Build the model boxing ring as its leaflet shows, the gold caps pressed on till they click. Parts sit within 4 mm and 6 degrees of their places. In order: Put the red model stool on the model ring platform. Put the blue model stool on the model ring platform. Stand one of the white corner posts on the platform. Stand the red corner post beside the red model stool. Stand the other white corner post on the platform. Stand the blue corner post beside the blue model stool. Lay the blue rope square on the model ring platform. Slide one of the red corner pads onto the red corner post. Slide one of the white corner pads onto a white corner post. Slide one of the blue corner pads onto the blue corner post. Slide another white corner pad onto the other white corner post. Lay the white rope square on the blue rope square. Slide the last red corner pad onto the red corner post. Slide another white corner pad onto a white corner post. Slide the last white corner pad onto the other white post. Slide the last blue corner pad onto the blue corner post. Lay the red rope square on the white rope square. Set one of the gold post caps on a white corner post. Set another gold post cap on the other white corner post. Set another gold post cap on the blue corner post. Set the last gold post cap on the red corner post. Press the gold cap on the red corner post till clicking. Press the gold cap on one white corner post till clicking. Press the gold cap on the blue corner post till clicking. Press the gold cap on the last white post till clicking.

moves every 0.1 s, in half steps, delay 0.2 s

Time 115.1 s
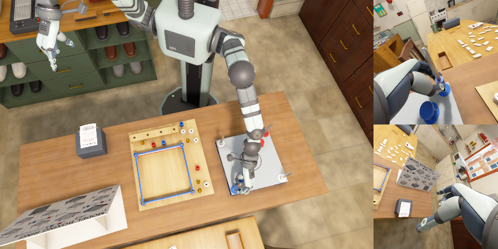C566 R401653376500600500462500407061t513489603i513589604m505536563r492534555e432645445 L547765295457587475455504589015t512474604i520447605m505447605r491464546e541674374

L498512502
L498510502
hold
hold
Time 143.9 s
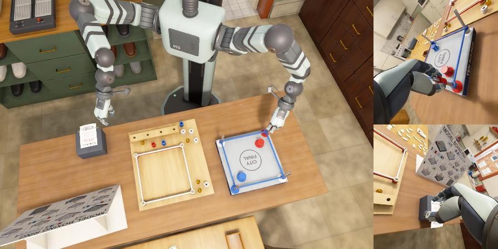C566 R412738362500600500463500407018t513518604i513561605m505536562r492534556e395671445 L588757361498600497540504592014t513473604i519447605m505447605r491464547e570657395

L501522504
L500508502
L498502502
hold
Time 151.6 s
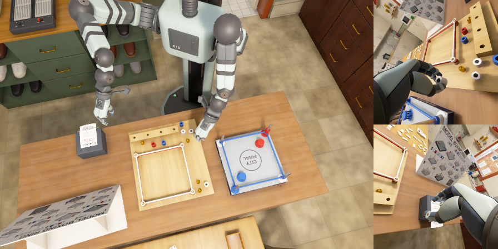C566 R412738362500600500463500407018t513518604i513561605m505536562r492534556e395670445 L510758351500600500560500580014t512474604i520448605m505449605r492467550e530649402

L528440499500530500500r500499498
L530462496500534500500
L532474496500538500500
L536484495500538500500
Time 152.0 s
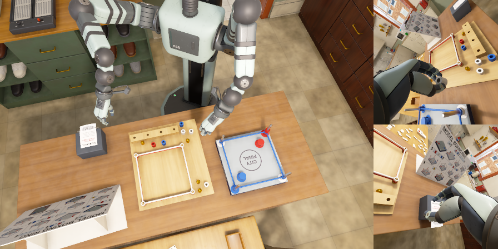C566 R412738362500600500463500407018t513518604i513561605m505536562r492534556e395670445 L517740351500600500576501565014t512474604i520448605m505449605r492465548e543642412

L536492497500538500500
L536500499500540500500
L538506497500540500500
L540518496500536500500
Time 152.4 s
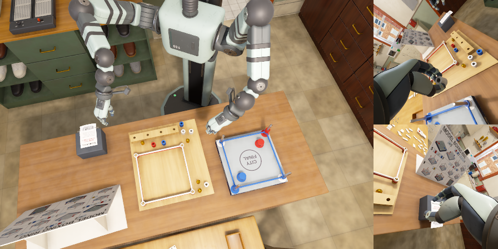C566 R412738362500600500463500407018t513518604i513561605m505536562r492534556e395671445 L525736350499600500592501538014t512474604i520448605m505449605r492465547e555644408

L538528497500530500500
L528530499500520500500
L518526501500512500500
L509514502
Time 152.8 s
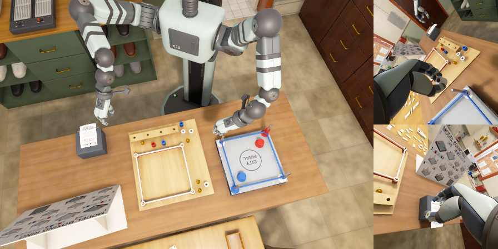C566 R412738362500600500463500407018t513518604i513561605m505536562r492534556e395670445 L532739349499600500599501517014t512474604i520448605m505449605r492465547e559648402

L503504504500502498500
hold
hold
hold
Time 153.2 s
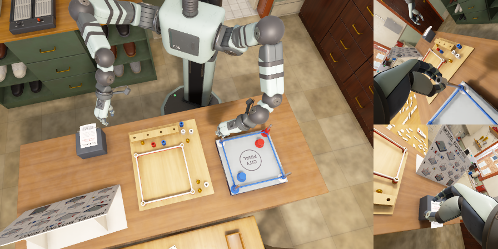C566 R412738362500600500463500407018t513518604i513561605m505536562r492534556e395670445 L535743348500600500599500511014t512474604i520448605m505449605r492465547e561651399

hold
L498498502t502491497i498507498m501504498r500499500
hold
hold
hold
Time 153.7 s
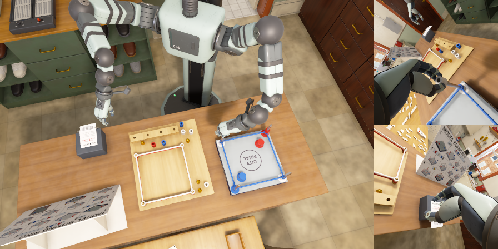C566 R412738362500600500463500407018t513518604i513561605m505536562r492534556e395670445 L534743348500600500599500511014t513474604i520448605m505449605r491464547e560651399

L500506500503500504500
L502512498507500505500
L502516500
L502518500
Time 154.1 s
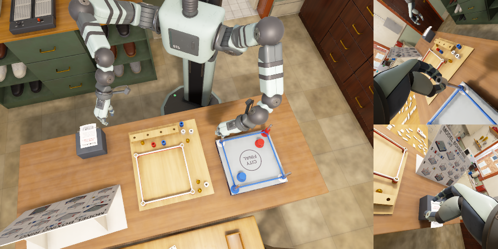C566 R412738362500600500463500407018t513518604i513561605m505536562r492534556e395670445 L534744348498600503599501511014t513475604i519448605m506449604r491464547e562652397

L501520504
L499522504
L499532504
L500542502
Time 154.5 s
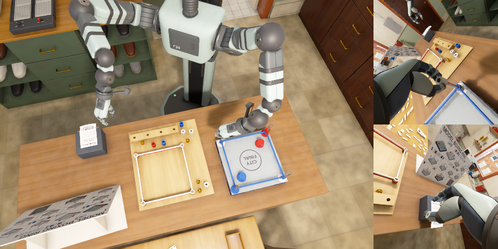C566 R412738362500600500463500407018t513518604i513561605m505536562r492534556e395670445 L534748348498600503599502511014t513475604i519448605m506449604r491464547e562654395

L502546502
L500546502
L501544504
L501542504
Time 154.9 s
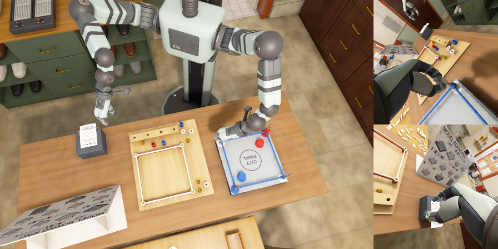C566 R412738362500600500463500407018t513518604i513561605m505536562r492534556e395670445 L535757348498600503599502511014t513475604i519448605m506449604r491464547e562658390

L500530502t500490497i499506498
L500516502
L498506502
hold
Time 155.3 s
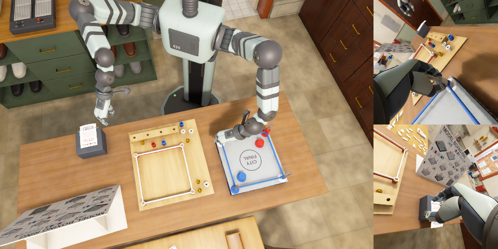C566 R412738362500600500463500407018t513518604i513561605m505536562r492534556e395670445 L535765348498600503599502511014t513475604i519448605m506449604r491464547e562663385

hold
hold
Lt500492499i500504499m500502500
Lt500497500i500501500m500501500
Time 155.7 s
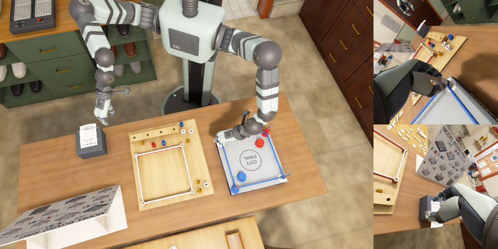C566 R412738362500600500463500407018t513518604i513561605m505536562r492534556e395670445 L534765348498600503599502511014t513475604i519448605m506449604r491464547e561664385

Lt500501500i500499500m500499500
hold
Li500499500m500499500
Lt500501500i500499500m500499500
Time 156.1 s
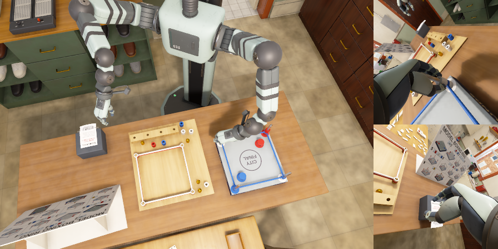C566 R412738362500600500463500407018t513518604i513561605m505536562r492534556e395670445 L534765348498600503599502511016t512476604i520447605m506448605r491464547e561664385

L501498504t500503500i500497500m500497500
L501494504t500508500i500493500m500491500r500501502
L500484502t500507500i500493500r500502505
L500470502t500504500i500494500r500502506
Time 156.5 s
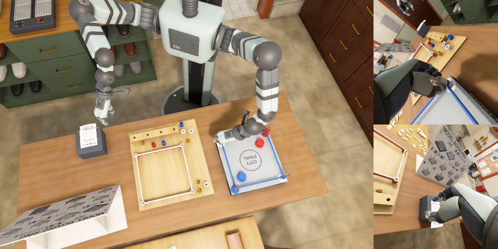C566 R412738362500600500463500407018t513518604i513561605m505536562r492534556e395670445 L534765348498600503599502511020t512478604i520445605m506446605r491464547e561664385

L498444502r500501505
L496422503r500500504
L491414508500502500500
L484420513500504500500r500500502
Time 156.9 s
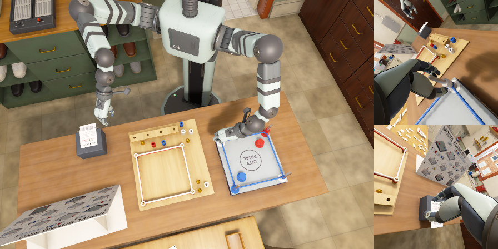C566 R412738362500600500463500407018t513518604i513561605m505536562r492534556e395670445 L534757348498600503599502511032t512483604i520438605m506439605r492466553e561660389

L467436520500510500500m499499500
L452458527500516500500
L441486534500522498500
L436512539498526498500
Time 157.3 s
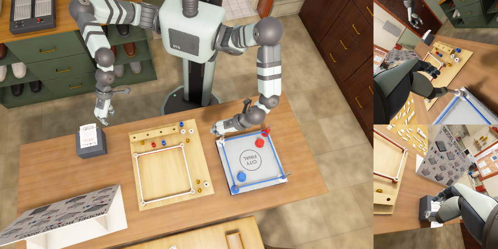C566 R412738362500600500463500407018t513518604i513561605m505536562r492534556e395670445 L530742351498600503600502506033t512483604i520438605m505438605r492466555e560651398

L429536542498532500500
L425552545498536500500
L425560545498538500500
L425562545498538500500
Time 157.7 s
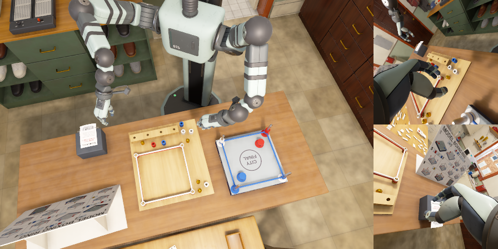C566 R412738362500600500463500407018t513518604i513561605m505536562r492534556e395670445 L516746358500600502599501485033t512483604i520438605m505438605r492466555e551650397

L423564547498538500500
L423562547498536500500
L429558544498530500500
L438552538498524502500
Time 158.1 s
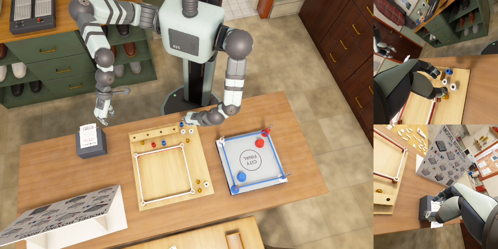C566 R412738362500600500463500407018t513518604i513561605m505536562r492534556e395670445 L499760367500600501591500459033t512483604i520438605m505438605r492466555e537656390

L455538529498516502500
L473522517498508500500
L489508508
L499502504
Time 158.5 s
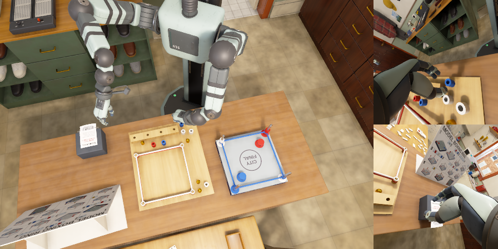C566 R411738362500600500463500407018t513518604i513561605m505536562r492534556e395670445 L487770374500600500583500445033t512483604i520438605m505438605r492466555e525664387

hold
hold
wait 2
L504498501
hold
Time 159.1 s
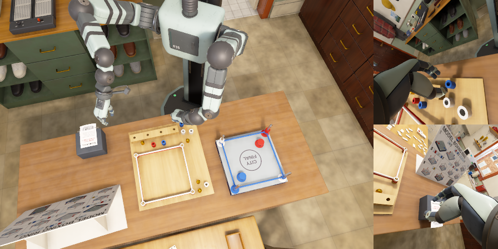C566 R412738362500600500463500407018t513518604i513561605m505536562r492534556e395670445 L486770375500600500583500445033t512483604i520438605m505438605r492466555e524665387

hold
hold
L504510501
L506522501
L506528501
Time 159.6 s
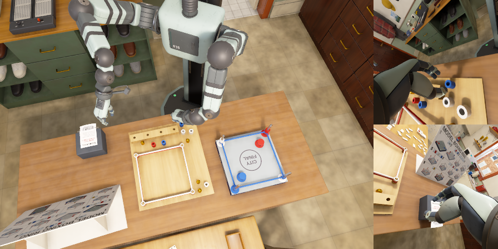C566 R412738362500600500463500407018t513518604i513561605m505536562r492534556e395670445 L487770375500600500583500445033t512483604i520438605m505438605r492466555e524665387

L504528499
L502526500
L500524502
L501516504
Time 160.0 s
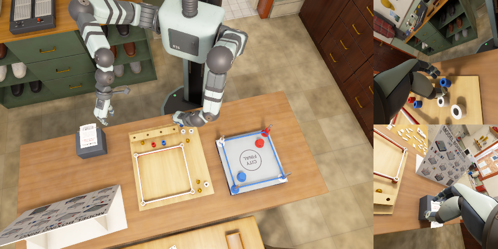C566 R412738362500600500463500407018t513518604i513561605m505536562r492534556e395670445 L488776374500600500583500445033t512483604i520438605m505438605r492466555e523668384

hold
hold
hold
L500498502t500497500i500503500m500502500
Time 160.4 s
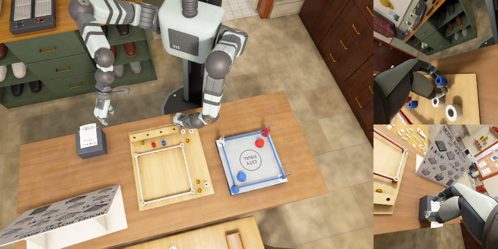C566 R412738362500600500463500407018t513518604i513561605m505536562r492534556e395670445 L488779374500600500583500445033t512483604i520438605m505438605r492466555e522671382

L498498502t500494500i500506500m500506500
Lt500490500i500509500m500509500
Li500508500m500508500
Lt501497500i500501500m500501500r500500499
Lt501493498i500503499m500502499r500500497
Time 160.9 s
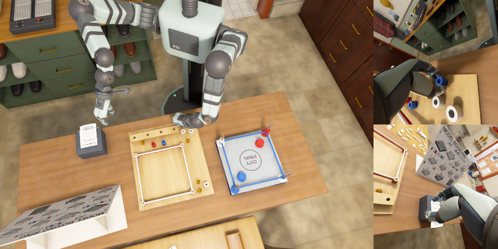C566 R412738362500600500463500407018t513518604i513561605m505536562r492534556e395670445 L487779374500600500583500445020t512477604i520445605m505444605r492466555e522671383

Lt501491497i499504498m500502498
Lt500495498i500504499m500502499
Lt500496499i499505499m500502500r500500498
L502496502r500500498
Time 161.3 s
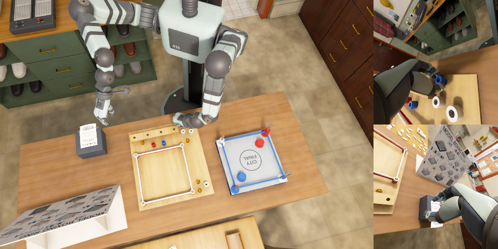C566 R412738362500600500463500407018t513518604i513561605m505536562r492534556e395670445 L487779374500600500583500445014t513473603i520445605m505446604r492466553e522671383

L502486502r500500498
L504472499t501494499r500500498
L510456490500496502500
L522446476500492500500i500504499r500499498
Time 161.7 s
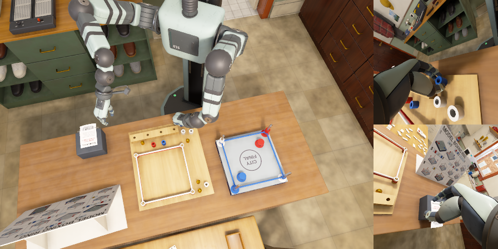C566 R412738362500600500463500407018t513518604i513561605m505536562r492534556e395670445 L487777374500600500583500445015t512474604i519446605m505447604r492466551e522670383

L538448452500482500500
L550454433500474500500
L559460426500466500500
L559462424500462500500i499505499m500503500r500499499
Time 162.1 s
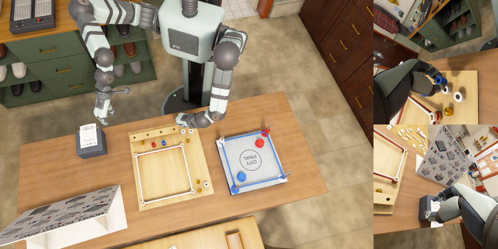C566 R412738362500600500463500407018t513518604i513561605m505536562r492534556e395670445 L494766365500600500589500455015t512473604i520446605m505447605r492465549e532663385

L556464428500462500500
L552466433500462500500
L549468438500460500500
L546468440500460500500
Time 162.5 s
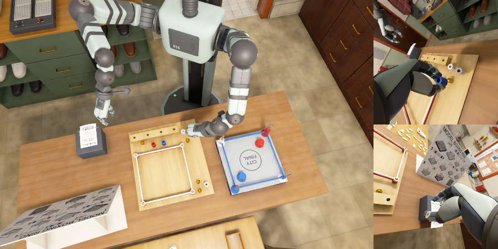C566 R412738362500600500463500407018t513518604i513561605m505536562r492534556e395670445 L505759351500600500597500478014t512474604i520447605m505448605r492464548e541661385

L546470442500460500500
L546470442500460500500
L544470443500462500500
L542470443500462498500
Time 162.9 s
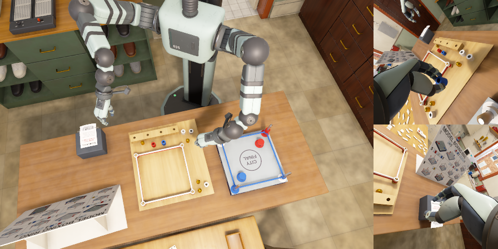C566 R412738362500600500463500407018t513518604i513561605m505536562r492534556e395670445 L514753338499600500600501507014t512474604i520447605m505448605r492464548e550660386

L544470443500460498500
L546468442498460500500
L548468440498460500500
L547466438500462500500
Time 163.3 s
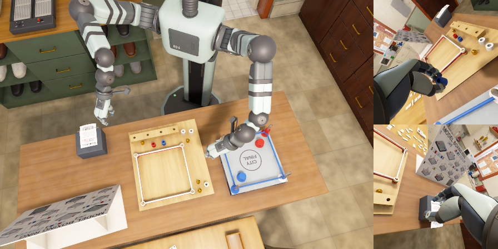C566 R412738362500600500463500407018t513518604i513561605m505536562r492534556e395670445 L524747326500600501594500535014t512474604i520447605m505448605r492464548e556659388

L550466433500462500500
L552466431500462500500
L552472433500464498500
L549480436500468498500
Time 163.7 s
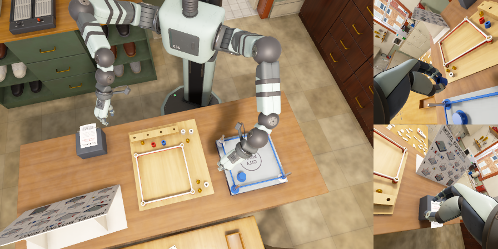C566 R412738362500600500463500407018t513518604i513561605m505536562r492534556e395670445 L534740312499600500580500560014t512474604i520447605m505448605r492464548e560661387

L544504443498474500500
L538524452498482500500
L527532468500488500500t502493499m500503498
L515526483
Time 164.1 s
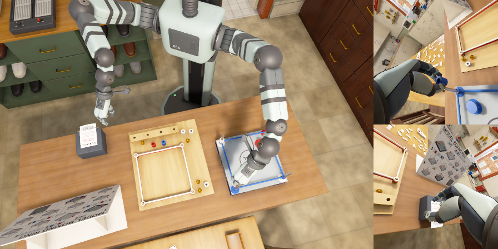C566 R412738362500600500463500407018t513518604i513561605m505536562r492534556e395670445 L544739299499600500566500575014t512474604i520447605m505448605r492464548e563666383

L505514495
L498502502498500498500
L497496505
hold
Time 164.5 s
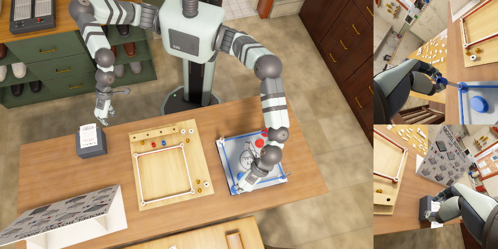C566 R412738362500600500463500407018t513518604i513561605m505536562r492534556e395670445 L547743294499600501563500578014t513474605i520447605m505448604r492464548e564673380

hold
hold
L499498504
L497498505
hold
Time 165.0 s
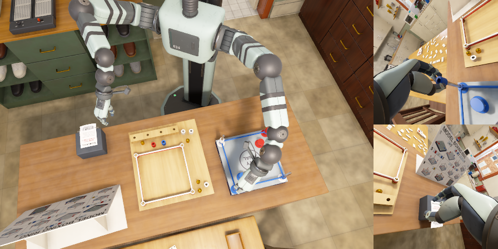C566 R412738362500600500463500407018t513518604i513561605m505536562r492534556e395670445 L547743294500600500563500578014t513474605i520447605m505448604r492464548e563672380

hold
L499498504
Lt500493498m500501500
L501498504502500500500
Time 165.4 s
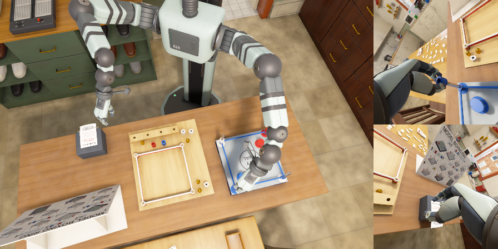C566 R412738362500600500463500407018t513518604i513561605m505536562r492534556e395670445 L547743295500600500563500578014t513474605i520447605m505448604r492464548e563672380

L500502502506500501500
L500508502
L500514502
L501516504
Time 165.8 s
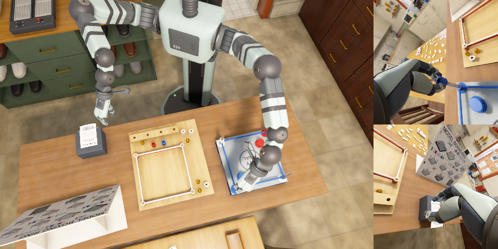C566 R412738362500600500463500407018t513518604i513561605m505536562r492534556e395670445 L547744295500600503563498578014t512474605i520447605m505448605r492464548e563673379

L501520504
L499526504
L499536504
L499542504
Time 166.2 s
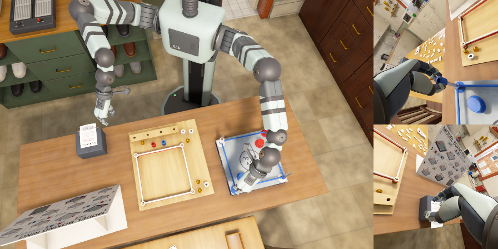C566 R412738362500600500463500407018t513518604i513561605m505536562r492534556e395670445 L547748295500600503563498578014t512474605i520447605m505448605r492464548e564675378

L500546502
L500546502
L501544504
L499536504
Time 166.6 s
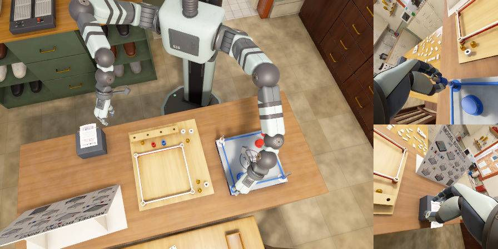C566 R412738362500600500463500407018t513518604i513561605m505536562r492534556e395670445 L547758295500600503563498578014t512474605i520447605m505448605r492464548e563679376

L499522504
L499510504
hold
hold
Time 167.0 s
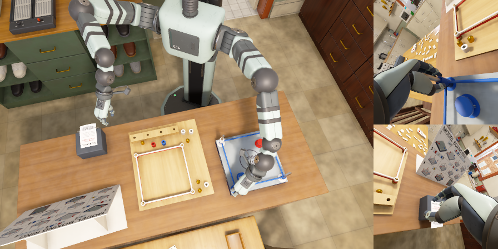C566 R412738362500600500463500407018t513518604i513561605m505536562r492534556e395670445 L547765295499600503563498578014t512474605i520447605m505448605r492464548e563684374

hold
Lt500497499i500502499
L498500502t501500500i500501500m500501500
Lt500501500i500499500m500499500
L501498504
